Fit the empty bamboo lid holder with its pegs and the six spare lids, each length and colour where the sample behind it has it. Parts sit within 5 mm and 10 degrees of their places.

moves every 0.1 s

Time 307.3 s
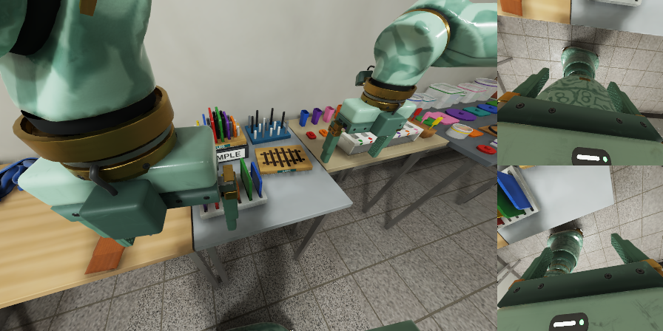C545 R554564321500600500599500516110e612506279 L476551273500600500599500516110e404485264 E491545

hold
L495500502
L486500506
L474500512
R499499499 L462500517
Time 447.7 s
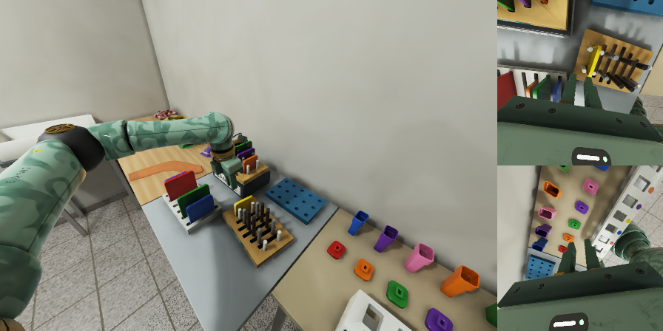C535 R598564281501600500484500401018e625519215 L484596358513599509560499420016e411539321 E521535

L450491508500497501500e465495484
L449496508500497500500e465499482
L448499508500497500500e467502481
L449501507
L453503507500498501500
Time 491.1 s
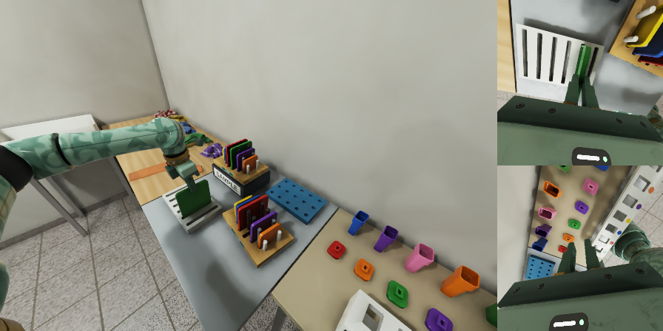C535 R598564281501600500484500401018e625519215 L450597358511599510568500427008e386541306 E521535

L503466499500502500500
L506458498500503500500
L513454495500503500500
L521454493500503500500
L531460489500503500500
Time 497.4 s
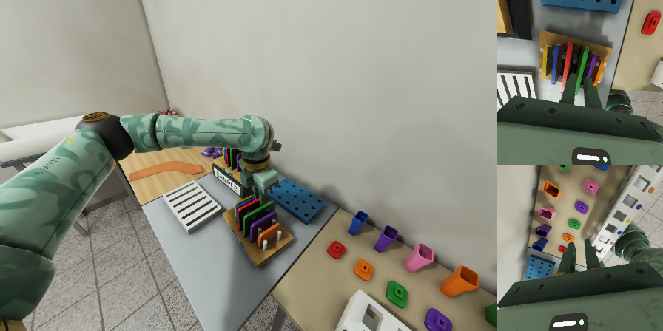C535 R598565282501600500484500401018e625519215 L507589338512599506556498417016e427533325 E521535

L500448499
L500451499500500500540
L500462500500500500540
L500475500500500500540
L500488500500500500540
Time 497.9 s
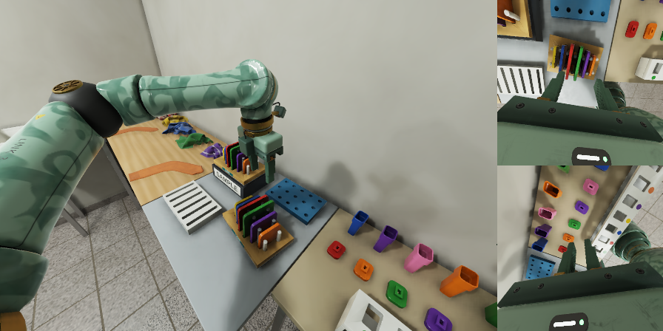C535 R598565282501600500484500401018e625519215 L507567338512599506556498417063e428521322 E521535

L500496499500500500540
L499499499500500500518
hold
hold
L500500500
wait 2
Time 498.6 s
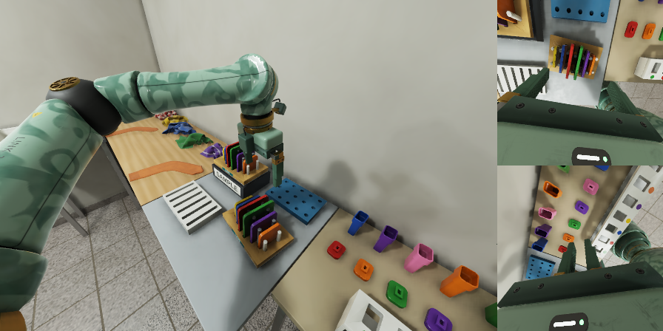C535 R598565282501600500484500401018e625519215 L506566338512599506556498417109e428520322 E521535

hold
R500500499500500500540
R500500499500500500540
R500499500500500500540
R499499500500500500540
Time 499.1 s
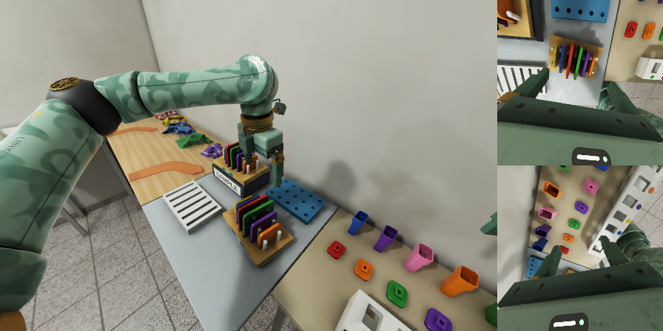C535 R598565282501600500484500401088e625519215 L507566338512599506556498417109e428520322 E521535

R499499500500500500536
hold
R500500499
hold
hold
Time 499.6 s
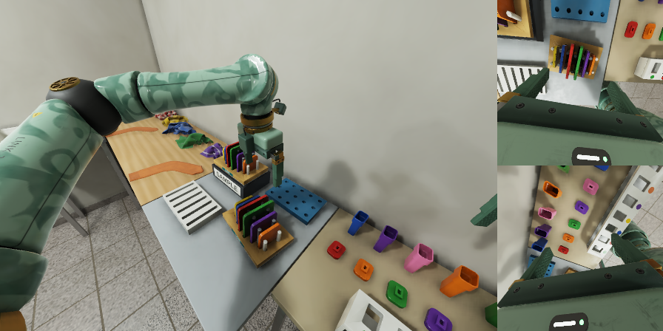C535 R598565282501600500484500401110e625519215 L507566338512599506556498417109e428520322 E521535

hold
hold
hold
hold
hold
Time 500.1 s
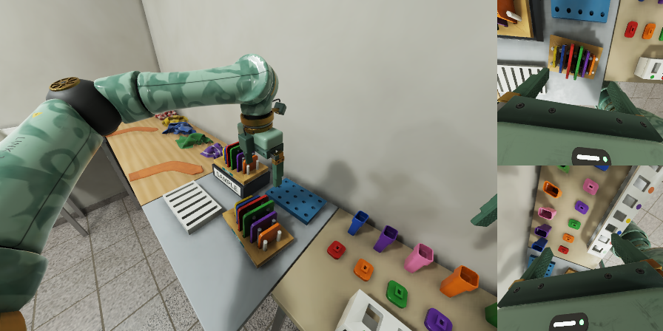C535 R598565282501600500484500401110e625519215 L507566338512599506556498417109e428520322 E521535

done
